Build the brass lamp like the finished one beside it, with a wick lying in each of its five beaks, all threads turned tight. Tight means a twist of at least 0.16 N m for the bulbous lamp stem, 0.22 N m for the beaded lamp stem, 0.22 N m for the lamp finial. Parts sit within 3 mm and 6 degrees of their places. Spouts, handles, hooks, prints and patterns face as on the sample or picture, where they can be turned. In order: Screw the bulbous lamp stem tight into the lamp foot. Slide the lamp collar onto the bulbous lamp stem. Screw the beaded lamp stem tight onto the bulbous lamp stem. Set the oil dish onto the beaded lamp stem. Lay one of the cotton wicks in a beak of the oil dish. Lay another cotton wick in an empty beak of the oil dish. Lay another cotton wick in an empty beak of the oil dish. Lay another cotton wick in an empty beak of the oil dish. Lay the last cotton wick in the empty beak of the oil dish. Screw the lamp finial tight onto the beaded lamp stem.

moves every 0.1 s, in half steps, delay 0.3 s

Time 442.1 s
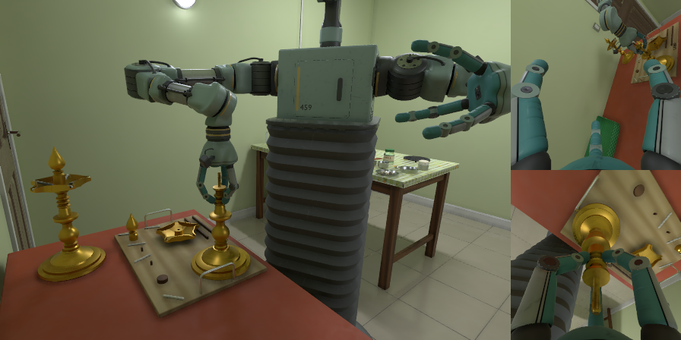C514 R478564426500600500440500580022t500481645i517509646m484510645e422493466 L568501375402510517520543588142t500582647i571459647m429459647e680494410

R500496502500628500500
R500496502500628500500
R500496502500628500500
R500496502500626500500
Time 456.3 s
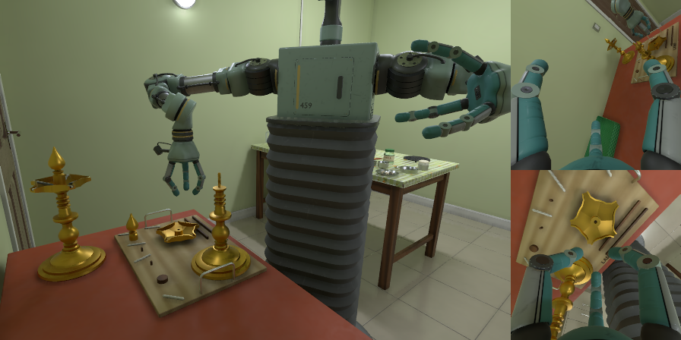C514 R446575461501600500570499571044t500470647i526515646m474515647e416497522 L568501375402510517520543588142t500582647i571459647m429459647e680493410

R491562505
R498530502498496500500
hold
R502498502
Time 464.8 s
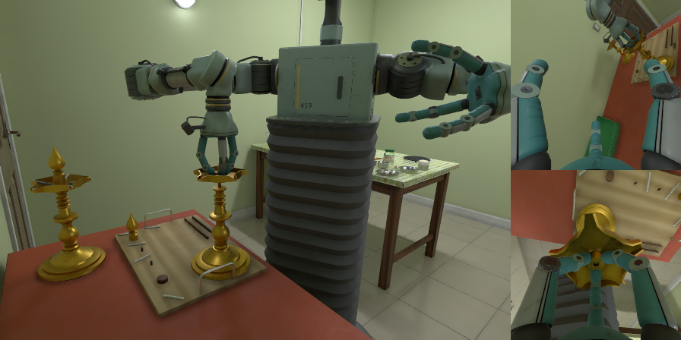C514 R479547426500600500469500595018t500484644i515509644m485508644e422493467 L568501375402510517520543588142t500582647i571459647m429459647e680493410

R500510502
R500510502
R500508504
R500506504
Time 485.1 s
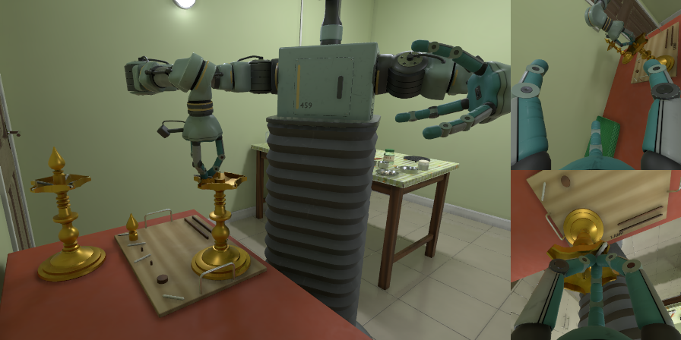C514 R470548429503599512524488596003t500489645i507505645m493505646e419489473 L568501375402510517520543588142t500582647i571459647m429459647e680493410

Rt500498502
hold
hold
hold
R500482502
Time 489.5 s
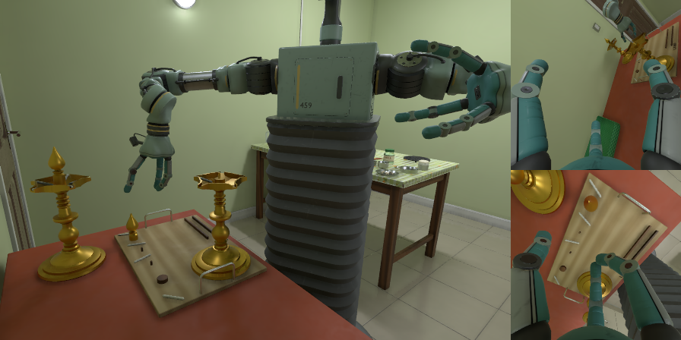C514 R427569452487599499584511553049t500421648i507504647m492504647e415494518 L568501375402510517520543588142t500582647i571459647m429459647e680493410

R476586494489520505500t500498499e502532478
R484566496494514503500t500498499e502526480
R492536499e501516486
R498514502t500499500
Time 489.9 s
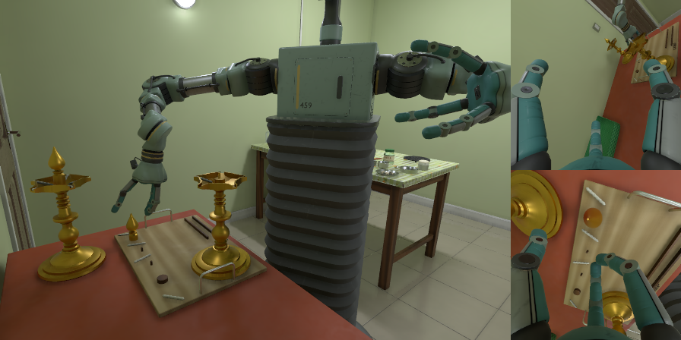C514 R419588450482598494592519533052t500416646i507504647m492504647e415500516 L568501375402511517520543588142t500582647i571459647m429459647e680493410

hold
Rt500499500
Rt500498499
hold
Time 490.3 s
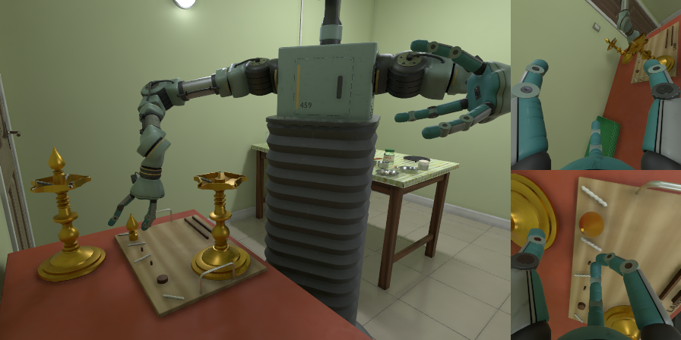C514 R417595450480598493593521529053t500414645i507504647m492504647e415502514 L568501375402510517520543588142t500582647i571459647m429459647e680493410

hold
hold
hold
R502498500
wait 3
R496520500500498500500
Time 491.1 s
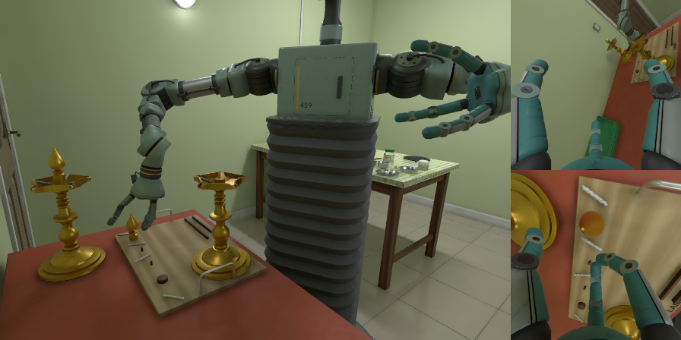C514 R418594450480598493593521529054t500412645i507504647m492504647e415502514 L568501375402510517520543588142t500582647i571459647m429459647e680493410

R492542499
R490556499
R490550499
R492536499
R496524500
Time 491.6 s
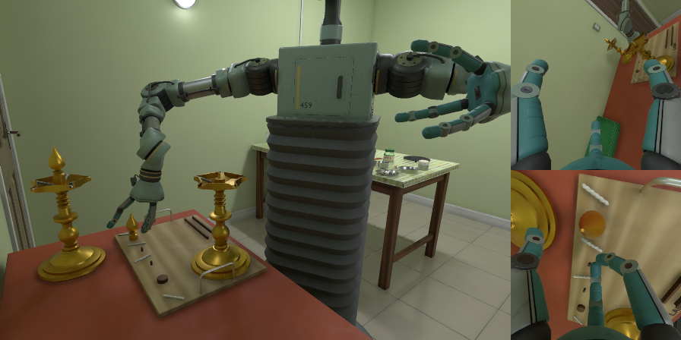C514 R417599449480598493593521530054t500412645i507504647m492504647e416505512 L568501375402510517520543588142t500582647i571459647m429459647e680493410

hold
hold
R500498502m501500499
Rm502500499
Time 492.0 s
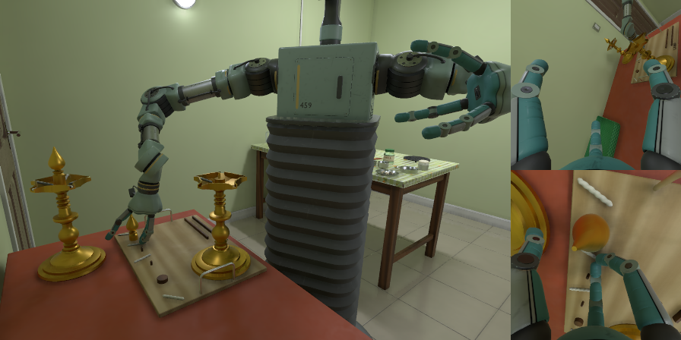C514 R415606449480598493593521530054t500412645i507504647m492504647e416508510 L568501375402510517520543588142t500582647i571459647m429459647e680493410

hold
hold
R504500504
R509504507i499499500m502499500
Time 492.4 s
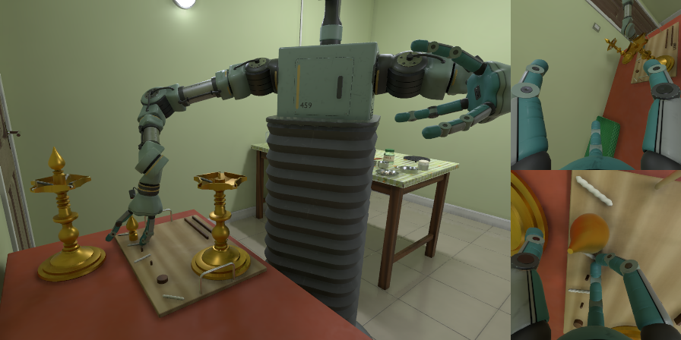C514 R415607449480598493593521530054t500412645i507504647m493504647e416508510 L568501375402510517520543588142t500582647i571459647m429459647e680493410

R517506510
R523506512
R527504517i499503500m501503500
R527502517i499506501m500506501
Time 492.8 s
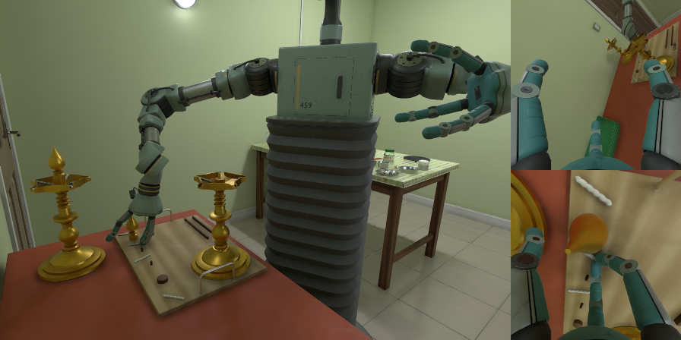C514 R416607449480598493593521530053t500412645i507503646m493503646e417509510 L568501375402510517520543588142t500582647i571459647m429459647e680493410

R521502514
hold
hold
hold
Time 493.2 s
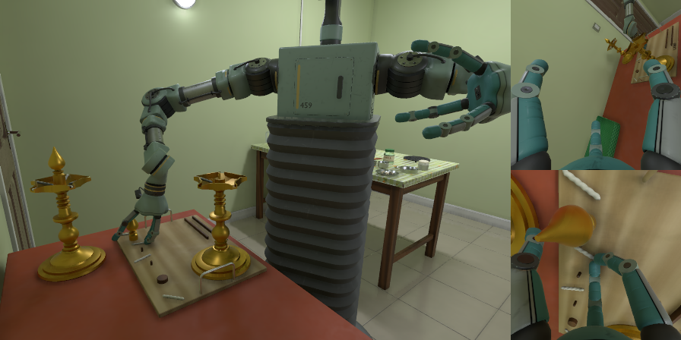C514 R420607451480598493593521530052t500412645i507502646m493502646e417509511 L568501375402510517520543588142t500582647i571459647m429459647e680493410

R506494505
R507484507
R509466507
R510450505i501497499m500497499
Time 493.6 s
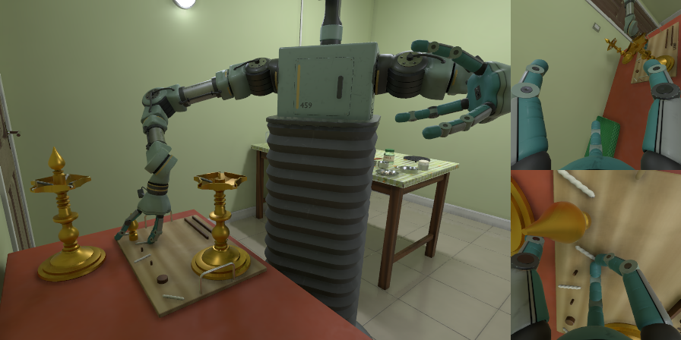C514 R421607451480598493593521530053t500412645i506504646m493503646e417509511 L568501375402510517520543588142t500582647i571459647m429459647e680493410

R512444505i501494498m500494498
R510452505i501495499m500495499
R506468505i500499500m500499500
R504486502i499502500m500502500
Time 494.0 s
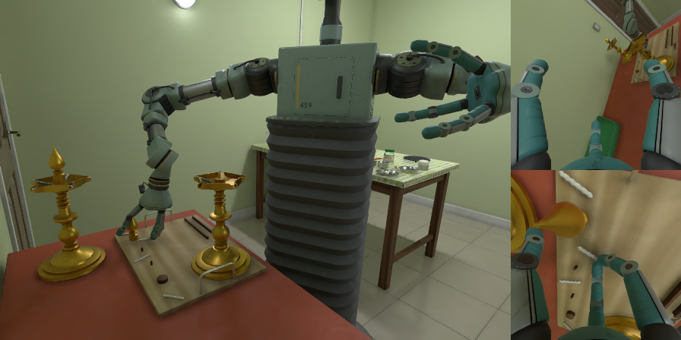C514 R423600452480598493593521530054t500412645i507504646m493504646e416505514 L568501375402510517520543588142t500582647i571459647m429459647e680493410

Ri499502500
hold
R500494502m501501500
R504486504
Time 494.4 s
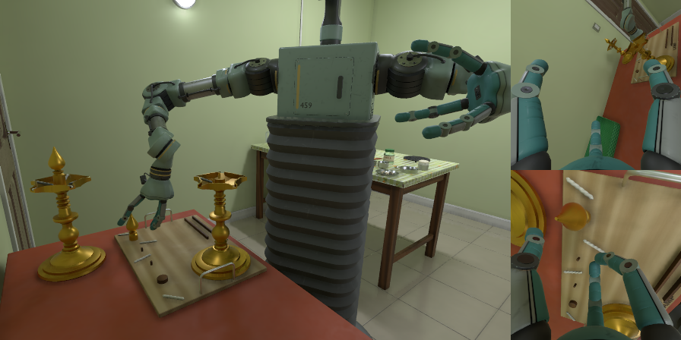C514 R423596453480598493593521530054t500412645i507503646m492503646e416504515 L568501375402510517520543588142t500582647i571459647m429459647e680493410

R506474505
R510460505
R510448505
R512446505
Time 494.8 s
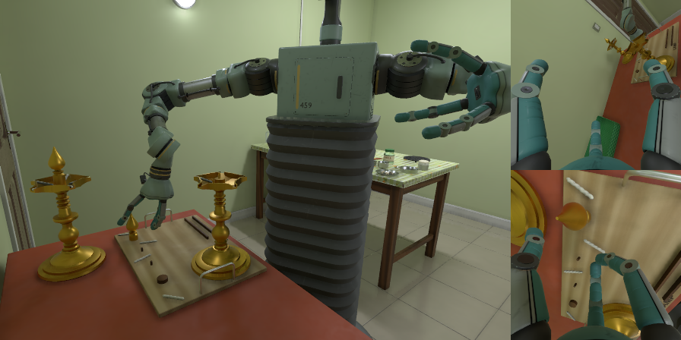C514 R424594453480598493593521530054t500412645i507504646m493504646e416503516 L568501375402510517520543588142t500582647i571459647m429459647e680493410

R510454505
R506474503
hold
hold
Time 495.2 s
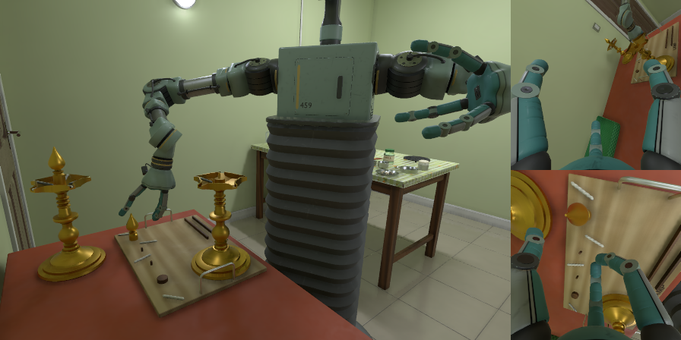C514 R425586454480598493593521530054t500412645i507504646m493504646e416499519 L568501375402510517520543588142t500582647i571459647m429459647e680493410

R500498502
hold
hold
R496500504498508500500t500502501i504503500m496503500
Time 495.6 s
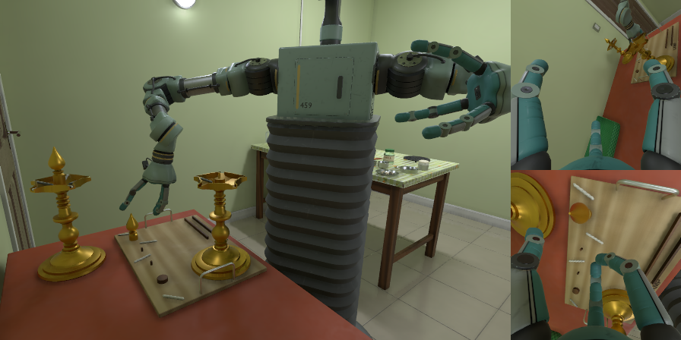C514 R426584454480598493593521530054t500412645i507504646m493504646e416499519 L568501375402510517520543588142t500582647i571459647m429459647e680493410

R489502505498516500500t500516502i510506500m490506500
R485502509496528498500t500518502
R483502510496534498500t500517501
R483502512494540497500t500517500
R483504512496540498500t500520499
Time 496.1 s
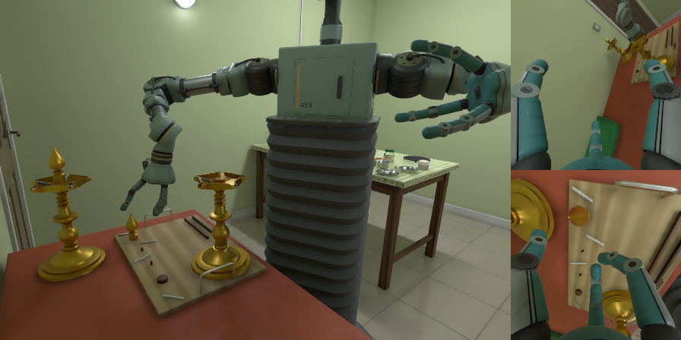C514 R424585454480598494595521521056t500425647i514508646m486508646e416499519 L568501375402510517520543588142t500582647i571459647m429459647e680493410

R485502511494542497500t500518499
R487502509496542496500t500514499
R487502509496542496500t500512500
R485504507496540496500t500512500
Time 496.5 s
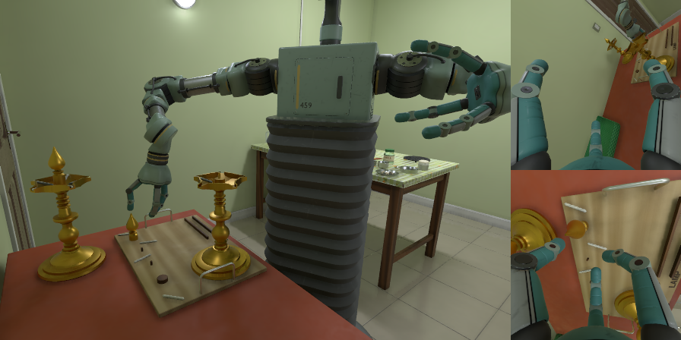C514 R421586456481598496598519496045t500448646i517510646m483510646e416499521 L568501375402510517520543588142t500582647i571459647m429459647e680493410

R488506503494540495500t500512500
R488506499494540495500t500511500
R492506495496542496500t500511500
R495506491496542496500t500511500
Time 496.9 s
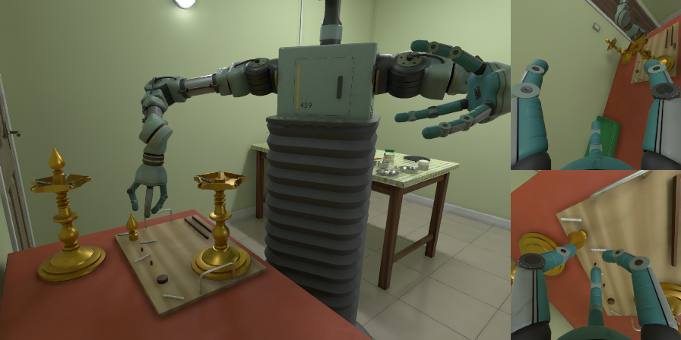C514 R418587457483598498594516470035t500463646i517510646m483510646e416499521 L568501375402510517520543588142t500582647i571459647m429459647e680493410

R497508490497542494500t500506500i499500500m501499500
R499506488497540494500t500501499i495497498m505497498
R501506488497540494500t500502500i500501500m499500500
R503508488497540494500i498499499m502499499e498504482
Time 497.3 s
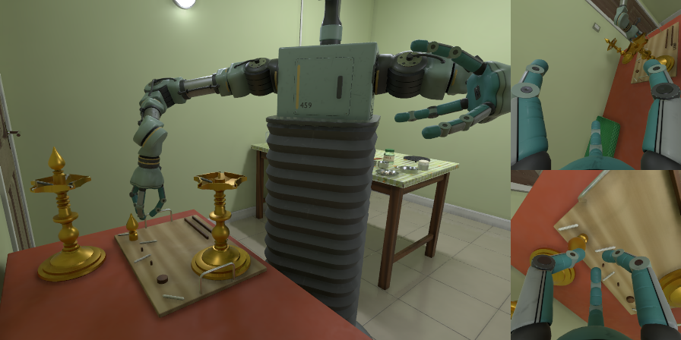C514 R417588456486599500583512446027t500476646i517510646m483510646e416501519 L568501375402510517520543588142t500582647i571459647m429459647e680493410

R501508488497540492500t500506498i495497497m506497497e500508484
R501508488497540492500t500509496i489493494m512493494e500508484
R503510488497540492500t500499500i502501501m498501501
R503512490497540492500t500501501i500500501m499500501
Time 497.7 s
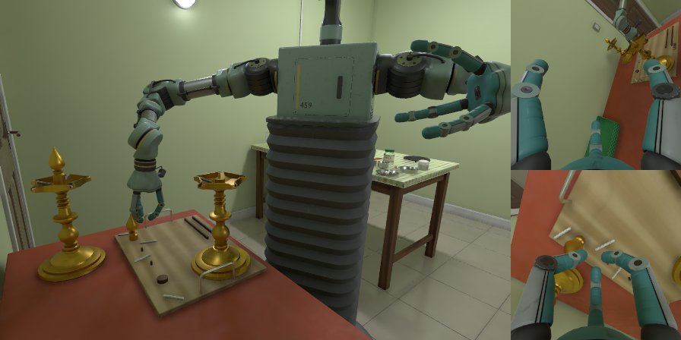C514 R417590453490600501567507426021t500478646i514508645m486508645e416502517 L568501375402510517520543588142t500582647i571459647m429459647e680493410

R503514490497540492500t500497503i508505504m491505504
R503516492497538492500t500499501i502501501m498501501
R503520494499530494500t500500501i505503502m495503502
R500522498498520496500
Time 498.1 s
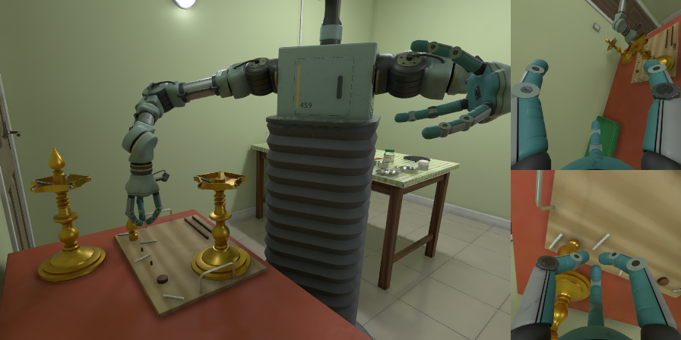C514 R418593451496600501546503411016t500481645i512507645m488507645e416504515 L568501375402510517520543588142t500582647i571459647m429459647e680493410

R500516500
hold
hold
R502496502500500500500
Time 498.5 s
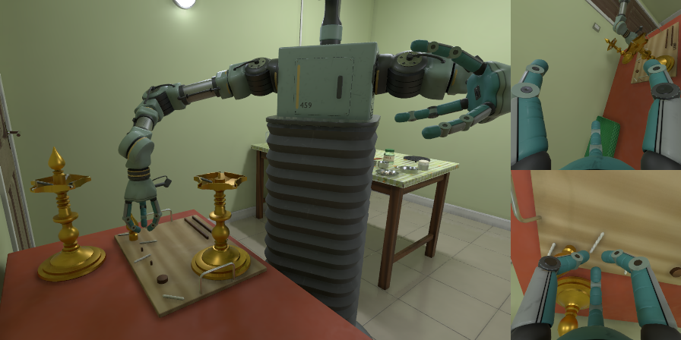C514 R418597450500600500532500405023t500480646i517510646m483510646e416507513 L568501375402510517520543588142t500582647i571459647m429459647e680493410

hold
R502500502
R500518502
R500536502
R502546502
R502544502498502500500
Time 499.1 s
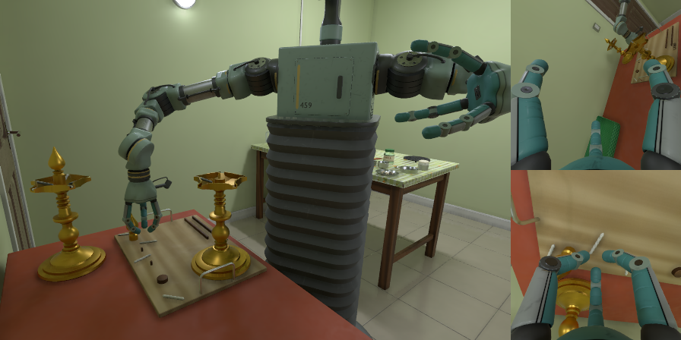C514 R418597450500600500532500405024t500480646i517510646m483510647e416507513 L568501375402510517520543588142t500582647i571459647m429459647e680493410

R502536502
R500524502
R500512500
hold
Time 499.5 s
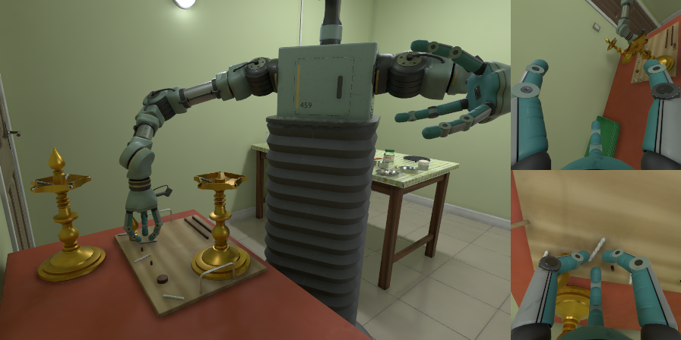C514 R418606450500600500531500405024t500480646i517510646m483510647e418512511 L568501375402511517520543588142t500582647i571459647m429459647e680493410

Rt500499500
hold
hold
Rt500504500i496498500m504498500
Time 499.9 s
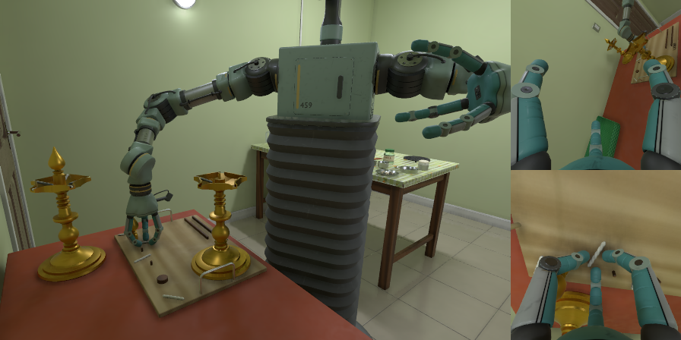C514 R418607450500600500531500405023t500480646i517510646m483510646e418513511 L568501375402510517520543588142t500582647i571459647m429459647e680493410

hold
hold
R500504504t500504500i495498500m505498500
Rt500504500i495499500m505498500
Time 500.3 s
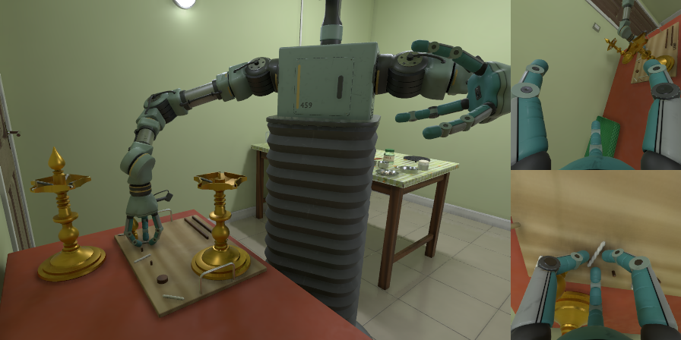C514 R418607450500600500531500405022t500481646i517509647m483509647e418513511 L568501375402510517520543588142t500582647i571459647m429459647e680493410

Rt500504500i495499500m505498500
Rt500504501i494498500m504498500
Rm503499500
Rt500500499i497500499
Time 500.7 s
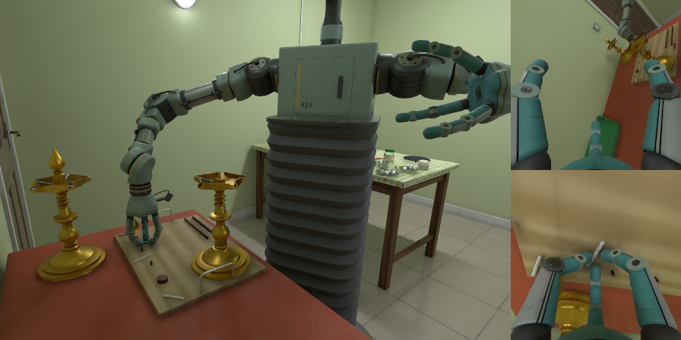C514 R419607449500600499531499405013t500487646i515507647m489506647e418513511 L568501375402510517520543588142t500582647i571459647m429459647e680493410

Rt500503497i492497496m506497496
Rt500504497i491496495m507496496
Rt500505498
hold
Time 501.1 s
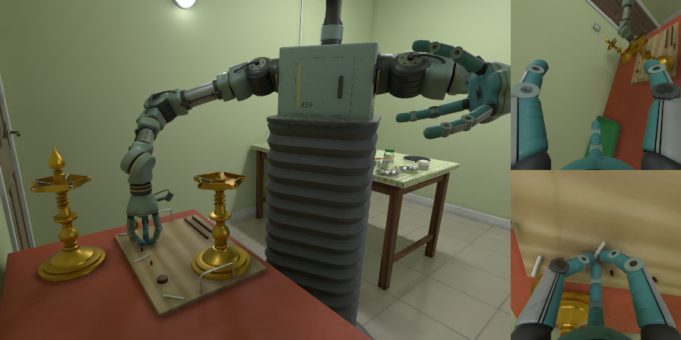C514 R419607449501600499531499405009t500489646i515507647m491505647e418513511 L568501375402510517520543588142t500582647i571459647m429459647e680493410

Rt500503499
hold
hold
R500488504
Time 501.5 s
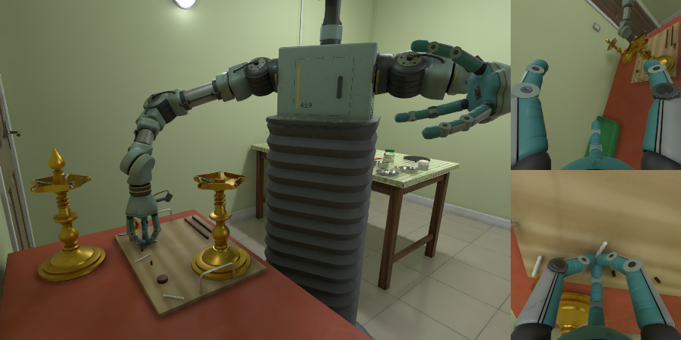C514 R418607449500600499531499405002t500491645i508505644m494505645e418513511 L568501375402510517520543588142t500582647i571459647m429459647e680493410

R502472504500498500500
R512446505500492500500
R526426506500484498500
R543408508500474496500
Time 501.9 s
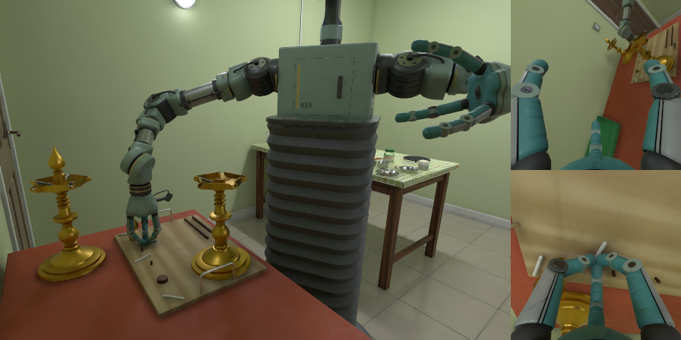C514 R418605450500600500532500405002t500491645i508505644m494505645e418512512 L567501375402510517520543588142t500582647i571459647m429459647e680493410

R556398507500466496500
R562400506500460496500
R562406504500458496500
R558416501498458496500
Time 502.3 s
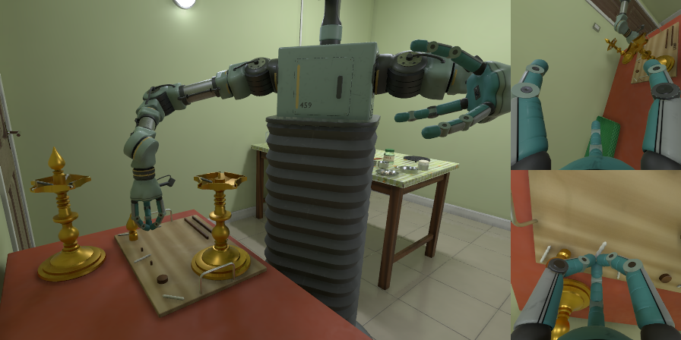C514 R425591451501600500545499411002t500491645i508505644m494505645e416505516 L568501375402510517520543588142t500582647i571459647m429459647e680493410

R558420499499458494500
R557426497499458494500e495476487
R557428495499458494500
R559430494498458496500
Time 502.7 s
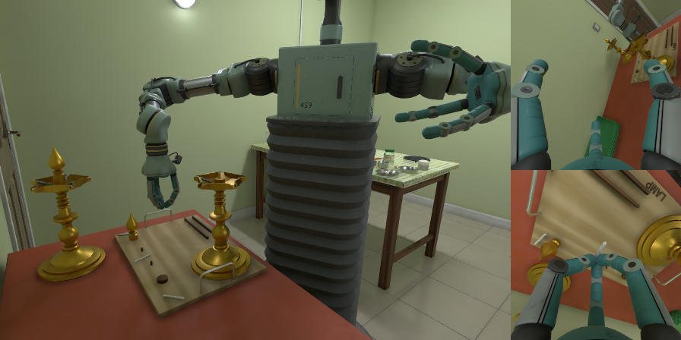C514 R436575451504600500567497426002t500491645i508505644m494505645e415499517 L568501375402510517520543588142t500582647i571459647m429459647e680493410

R561432492498458496500
R561432490498458496500
R562432486496458496500
R566432482496458496500
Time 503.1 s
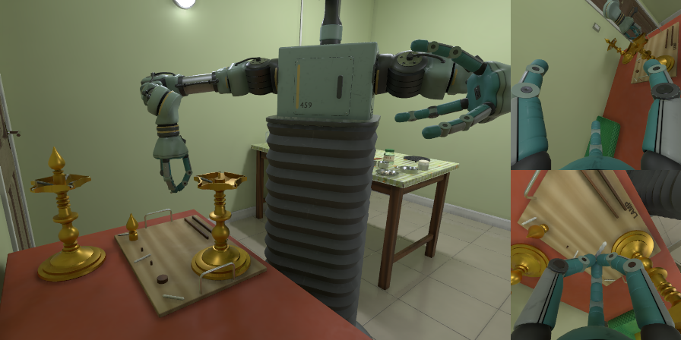C514 R446562449506600500584495446002t500491645i508505644m494505645e414496514 L568501375402510517520543588142t500582647i571459647m429459647e680493410

R571434477497458494500
R577436471497458494500
R582438464497458494500
R586448458496462496500
